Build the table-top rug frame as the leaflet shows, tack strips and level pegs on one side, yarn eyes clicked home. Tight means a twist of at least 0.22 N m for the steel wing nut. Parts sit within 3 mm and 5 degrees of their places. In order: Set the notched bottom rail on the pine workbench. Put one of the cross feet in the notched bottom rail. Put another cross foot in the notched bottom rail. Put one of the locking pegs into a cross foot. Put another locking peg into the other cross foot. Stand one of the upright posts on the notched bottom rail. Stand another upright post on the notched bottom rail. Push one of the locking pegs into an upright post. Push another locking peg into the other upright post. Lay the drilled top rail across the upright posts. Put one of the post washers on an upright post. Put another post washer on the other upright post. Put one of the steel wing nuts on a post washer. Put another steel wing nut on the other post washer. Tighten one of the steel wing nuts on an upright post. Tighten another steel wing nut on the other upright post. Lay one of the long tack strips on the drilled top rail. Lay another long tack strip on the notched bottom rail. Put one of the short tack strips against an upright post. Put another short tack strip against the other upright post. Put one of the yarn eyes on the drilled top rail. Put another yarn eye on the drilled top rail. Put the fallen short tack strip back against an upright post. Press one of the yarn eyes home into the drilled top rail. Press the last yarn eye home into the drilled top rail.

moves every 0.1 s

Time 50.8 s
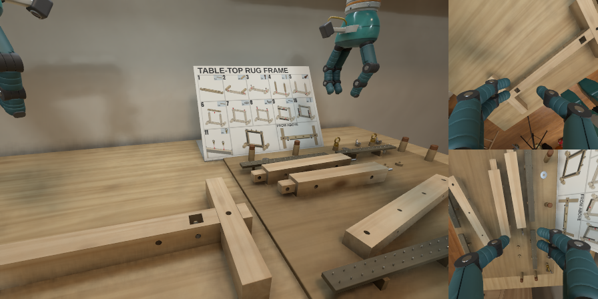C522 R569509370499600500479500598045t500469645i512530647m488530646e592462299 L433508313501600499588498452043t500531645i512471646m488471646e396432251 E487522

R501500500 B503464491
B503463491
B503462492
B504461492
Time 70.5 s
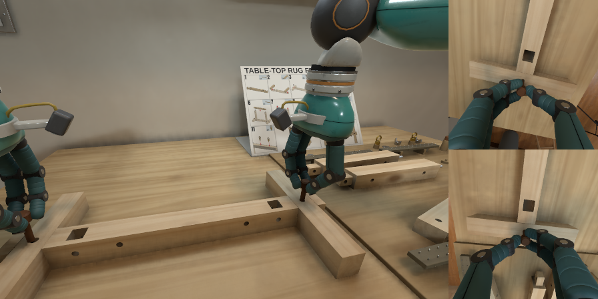C522 R535543322498600503462496592005t500489645i512510646m488511646e605485291 L437542301498600505537505407004t500511645i512491646m488489645e383480248 E487522

L499504500
hold
hold
L499500500
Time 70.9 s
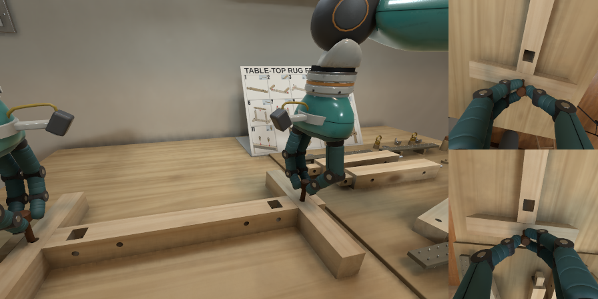C522 R535543322498600503462496592005t500489645i512510646m488511646e605485291 L437542301498600505537505407004t500511645i512491646m488489645e383480248 E487522

L499497500
L499494500
L500492500
Lt500493497i500503499m500507498
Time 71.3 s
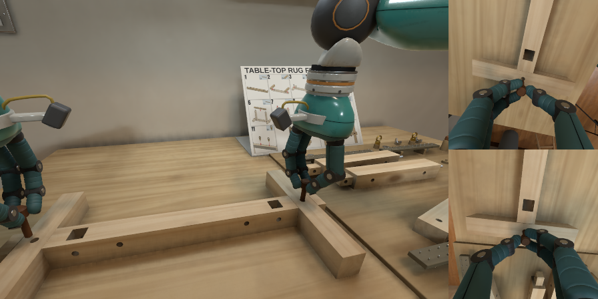C522 R535543322498600503462496592005t500489645i512510646m488511646e605485291 L437539301498600505537505407005t500511645i512491646m488489645e383479248 E487522

Lt500494498i500502500m500505499
L500500500
Li500503499m500506498
hold
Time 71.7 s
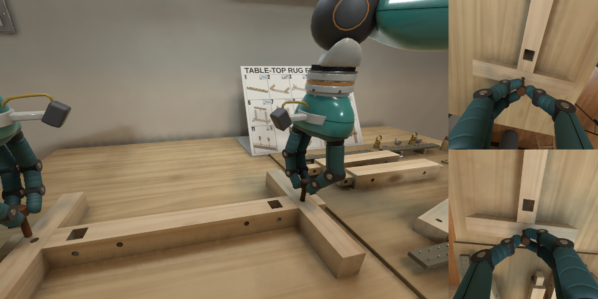C522 R535543322498600503462496592005t500489645i512510646m488511646e605485291 L437539301498600504537505407005t500511645i512490646m488489646e383479248 E487522

L500503500501500497500
L500507500503500495500
L499506499503500496500
L499504500
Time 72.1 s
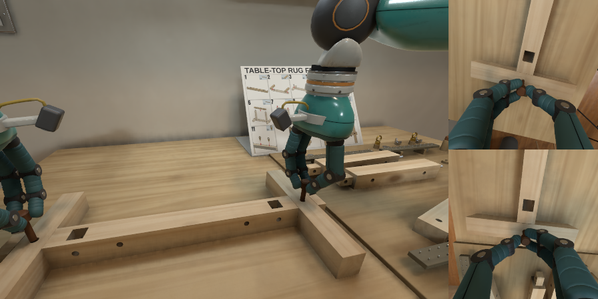C522 R535543322498600503462496592005t500489645i512510646m488511646e605485291 L437541301503600508538506408005t500511645i512490646m488489646e381480245 E487522

L500503501
L501503500
L501502500
L501501500
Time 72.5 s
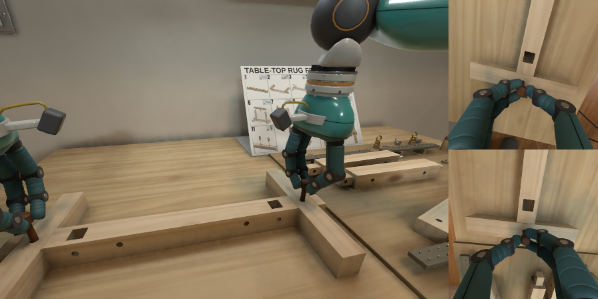C522 R535543322498600503462496592005t500489645i512510646m488511646e605485291 L437542301503600508538506408005t500511645i512490646m488489646e381481245 E487522

L500501501
L499501501
L498501500
L498500498
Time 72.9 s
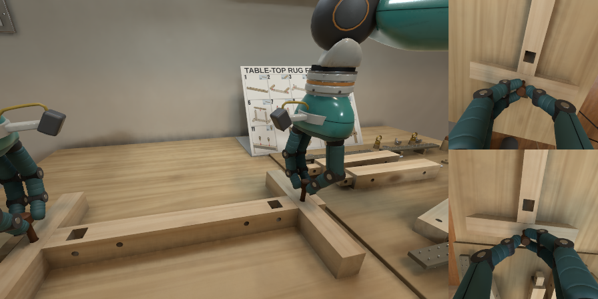C522 R535543322498600503462496592005t500489645i512510646m488511646e605485291 L437543301503600508538506408005t500511645i512490646m488489646e381481245 E487522

L500500498
L502501499
L501502500
L500503501
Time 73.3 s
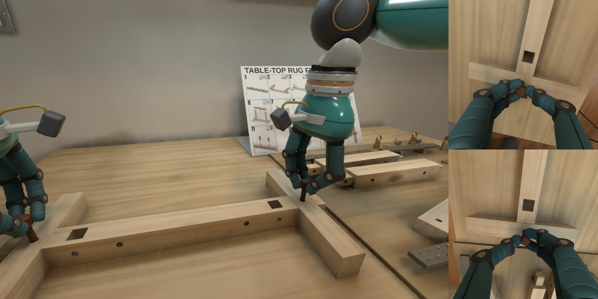C522 R535543322498600503462496592005t500489645i512510646m488511646e605485291 L437543301503600508538506408005t500511645i512490646m488489646e381481245 E487522

hold
hold
hold
R500504500 L500503500
R500509500 L500507500
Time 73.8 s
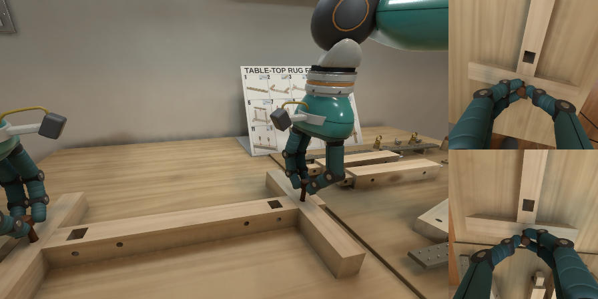C522 R535543322498600503462496592005t500489645i512510646m488511646e605485291 L437543301503600508538506408005t500511645i512490646m488489646e381482245 E487522

R500512500 L500510500
R500512500 L500510500
R500510500 L500509500e501501500
R500507500 L500507500
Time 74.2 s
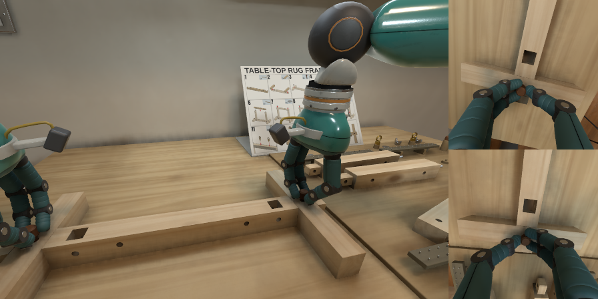C522 R535548322498600503462497592005t500489645i512510646m488511646e605487290 L437548301503600508538506408005t500511645i512490646m488489646e382483245 E487522

R500504500
hold
Rt500508497i500492497m500491496
hold
Rt500506498i500494498m500493497 Lt500495498m500504499
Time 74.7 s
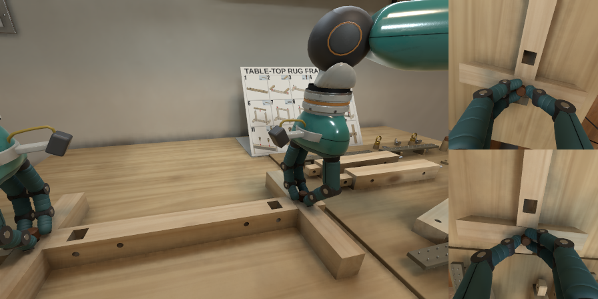C522 R535549322498600503462496592004t500489645i512511646m488511646e605488290 L437549301503600508538506408005t500511645i512490646m488489646e382484245 E487522

Rt500502499i500498499m500498499 Lt500498499i500501499m500502499
Rt500499500i500501500m500501500 Lt500501500i500499500m500499500
Rt500498500i500502500m500502500 Lt500503500i500498500m500498500
Rt500496500i500503500m500503500 Lt500504500i500497500m500497500
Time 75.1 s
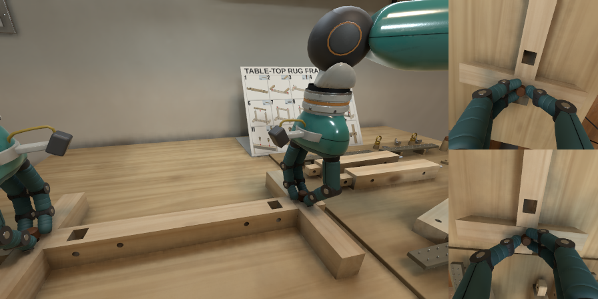C522 R535549322498600503462496592007t500489644i512512646m488513646e605488290 L437549301503600508538506408007t500512645i512489646m488487646e382484245 E487522

Rt500495501i500504500m500504500 Lt500505501i500496500m500496500
Rt500489501i500509500m500509500 Lt500511501i500490500m500491500
Rt500487502i500510501m500510501 Lt500512501i500492500m500493500
Rt500486502i500510500m500509500 Lt500512501m500497500
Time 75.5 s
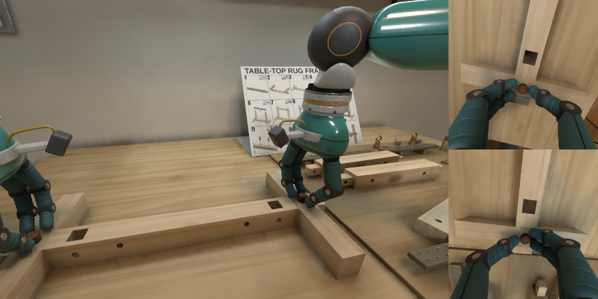C522 R535549322497600503462496592016t500485644i512517646m488518646e605488290 L437549301503600508538506408019t500517645i512482646m488481646e382484245 E487522

Rt500488502i500506500m500505500 Lt500509501
R501501499t500489502i500501500m500499500 L500500499t500507501
R501494499i500498500 L500494499
R501486500t500492502i500497500m500497500 L499486499
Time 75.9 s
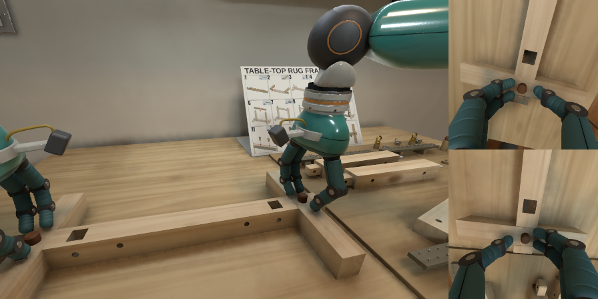C522 R535548322498600503462497592032t500475645i512524646m488523646e605487290 L437548301503600507538506408030t500526645i512479646m488479646e382483245 E487522

R497477506t500501501 L494477499t500498500
R493475513t500506500 L486475497t500495500
R488480521t500507499 L472479494t500495500
R486486525 L461484492
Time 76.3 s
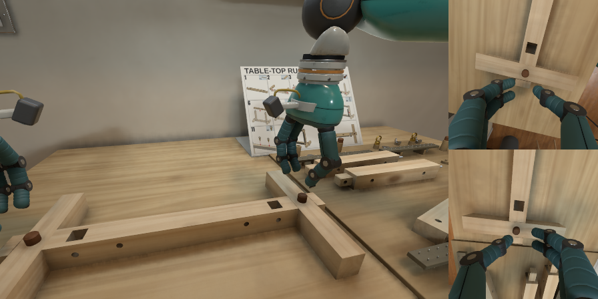C522 R533539326497600503461496592030t500475646i512521646m488521646e601483293 L433539300503600508538506408028t500524645i512479646m488479646e378477240 E487522

R491493517 L461488491
R497498506t500501500 L469490493
L483495496
hold
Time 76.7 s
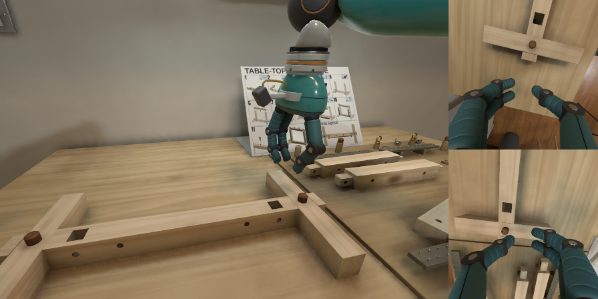C522 R530536332498600503461496592027t500478645i512521646m488521646e597483296 L417534297503600508538506408026t500522645i512479646m488479646e372472231 E487522

hold
L500500500
R500500500
B500498498
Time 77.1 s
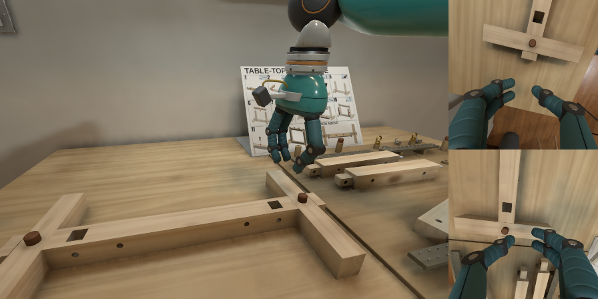C522 R530536332498600503461496592027t500478645i512521646m488521646e598483295 L417534297503600508538506408026t500522645i512479646m488479646e372472231 E487522

B501494495
B501489491
B502484487
B502480483
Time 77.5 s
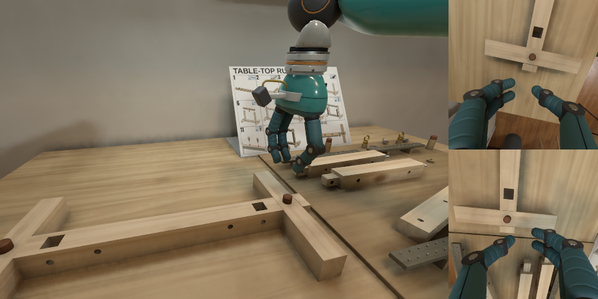C522 R530536332498600503461496592027t500478645i512521646m488521646e596483296 L417534297503600508538506408026t500522645i512479646m488479646e371472229 E487522

B502477480
B502474478
B503471475
B503468473
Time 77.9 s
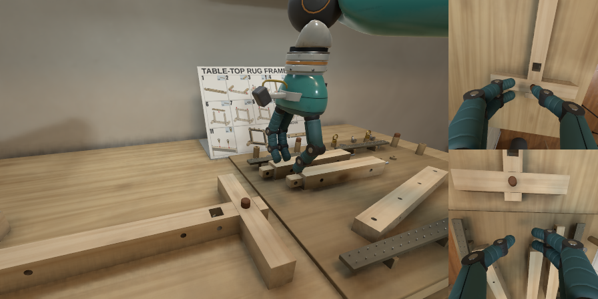C522 R530536332498600503461496592027t500478645i512521646m488521646e595483296 L417534297503600508538506408026t500522645i512479646m488479646e371472229 E487522

B503465471
B503464469
B503463468
B503462468
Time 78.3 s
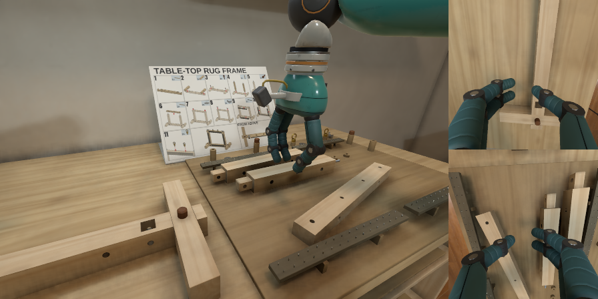C522 R530536332498600503461496592027t500478645i512521646m488521646e594483296 L417534297503600508538506408026t500522645i512479646m488479646e370472228 E487522

B503462468
B503463468
B503464469
B503466470
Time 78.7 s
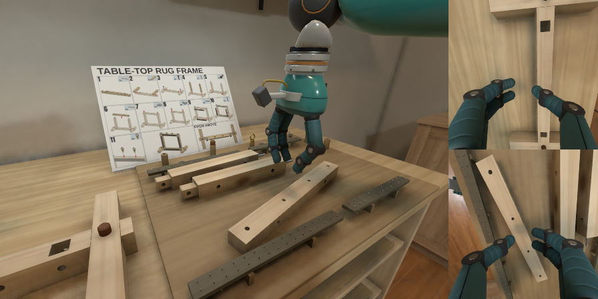C522 R530537332497600503461496592027t500478645i512521646m488521646e597483295 L417534297503600508538506408026t500522645i512479646m488479646e372472231 E487522

B503467472
B503470475
B503473477
B502476479
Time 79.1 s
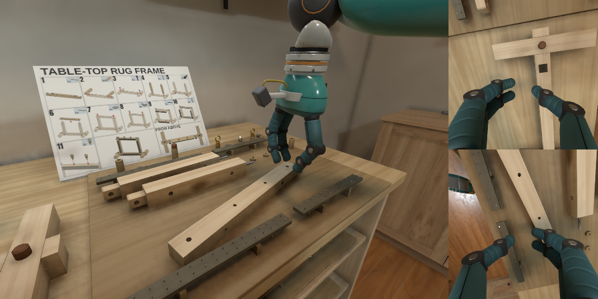C522 R530537332497600503461496592027t500478645i512521646m488521646e597483295 L417534297502600508538506408026t500522645i512479646m488479646e372472231 E487522

B502480483
B502484487
B501488490
B500493493
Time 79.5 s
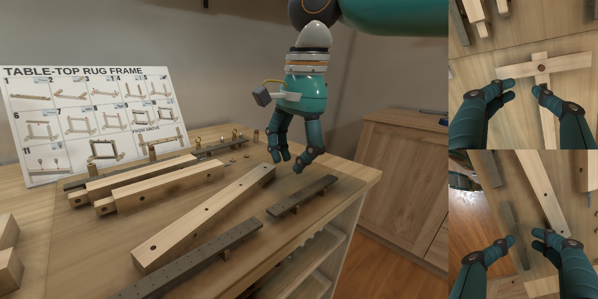C522 R530537332497600503461496592027t500478645i512521646m488521646e597483295 L417534297502600508538506408026t500522645i512479646m488479646e372472230 E487522

B500497497
hold
hold
hold
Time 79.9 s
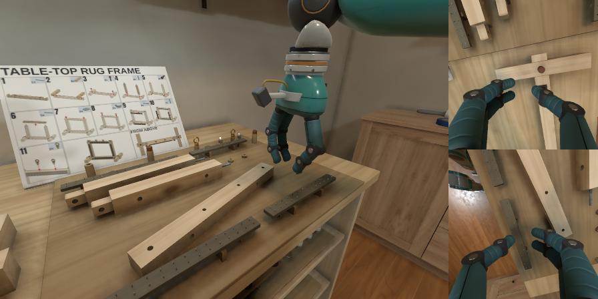C522 R530537332498600503461496592027t500478645i512521646m488521646e598483295 L417534297503600508538506408026t500522645i512479646m488479646e373472231 E487522

hold
R495501501501491500500t500496500i500504500m500504500 Lt500504500i500496500m500496500
R488501502501481500500t500491500i500509500m500509500 Lt500509500i500491500m500491500
R483502504501472500500
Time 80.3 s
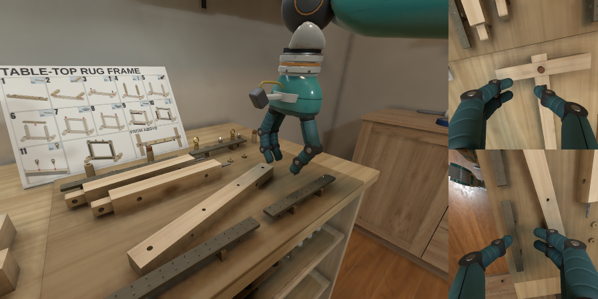C522 R526537333497600504445495583038t500472645i512527646m488527646e596483296 L417534297503600508538506408037t500528646i512474646m488474646e372472231 E487522

R480502505502466500500
R479502504503464500500
R478502504503463500500
R478502504503464499500
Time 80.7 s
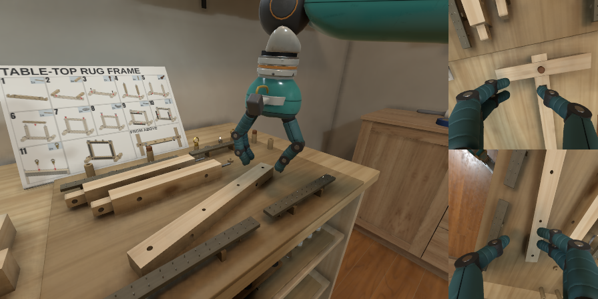C522 R518538334494600505413492548044t500469645i512530646m488530646e589483299 L417534297503600508538506408044t500531645i512470646m488470646e372472231 E487522

R478503504503464499500
R479502505503463499500
R480502505503463499500
R479503504503464498500
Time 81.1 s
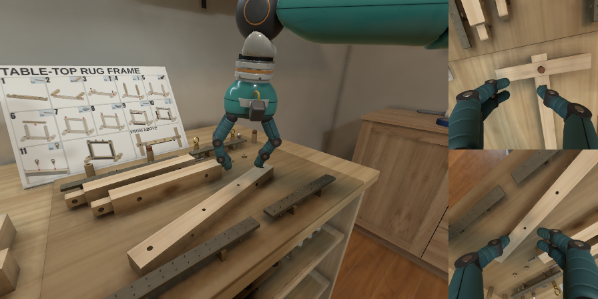C522 R509539336492599507400493495044t500469645i512530646m488530646e582483301 L417534297503600508538506408044t500531645i512470646m488470646e372472231 E487522

R478502504503464498500
R478502504503464498500
R479502504504464498500e482495504
R479502505504463498500e481494503
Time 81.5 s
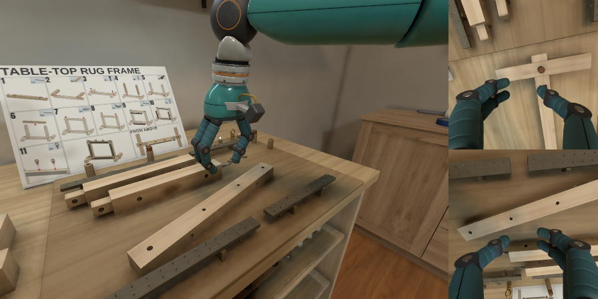C522 R498540338491599508421498438044t500469645i512530646m488530646e573482303 L417534297503600508538506408044t500531645i512470646m488470646e372472231 E487522

R479502505504463498500
R478502504504464497500
R479503504504464497500
R479502504504463497500
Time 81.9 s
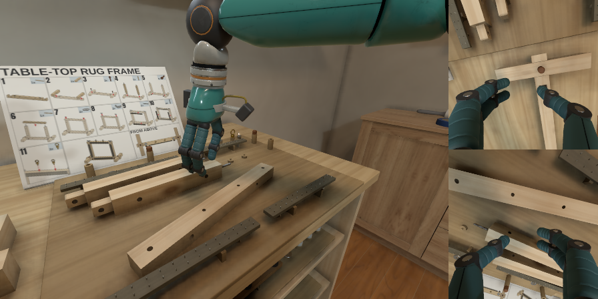C522 R489541340490599509465505406044t500469645i512530646m488530646e564481304 L417534297503600508538506408044t500531645i512470646m488470646e373473231 E487522

R479502504504463496500
R478502504504464496500
R479502504503464496500
R479502505503463496500
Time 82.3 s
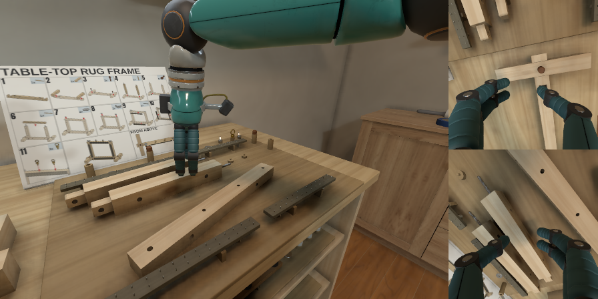C522 R480542342491599509520511403044t500469645i512530646m488530646e553480303 L417534297503600508538506408044t500531645i512470646m488470646e372472231 E487522

R479502505504465496500
R482502503504470497500
R486501502503476498500
R493501502501487498500
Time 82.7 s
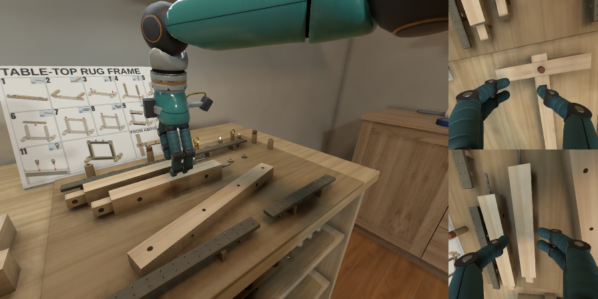C522 R472543343491599510557514419044t500469645i512530646m488530646e544480302 L417534297503600508538506408044t500531645i512470646m488470646e372472231 E487522

hold
R500500500
hold
R500501500
R500509499500500501500
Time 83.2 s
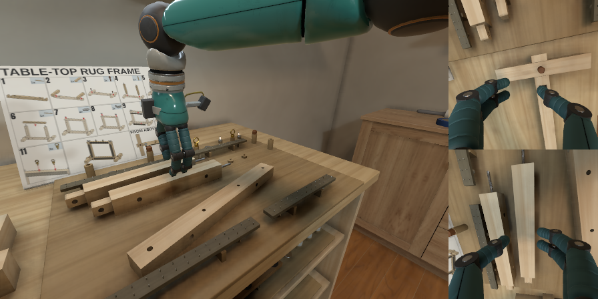C522 R472543343491599510558513419044t500469645i512530646m488530646e543480302 L417534297503600508538506408044t500531645i512470646m488470646e372472231 E487522

R501517499
R501520499
R500517500
R499513500
